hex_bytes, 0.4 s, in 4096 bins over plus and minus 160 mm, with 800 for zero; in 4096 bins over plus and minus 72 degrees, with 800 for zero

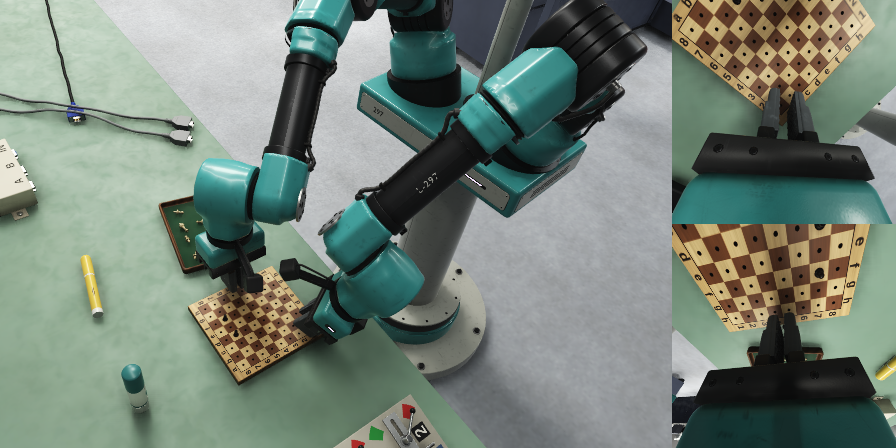R -80 767 581, 4 100 -6, -80 0 -60, 6. L 48 775 514, -49 86 18, 35 1 94, 14. Camera 807, 8 73 68, 99 -12 0

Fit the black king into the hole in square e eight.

8717FE7DA808868802EC18128007E6800800800DAB
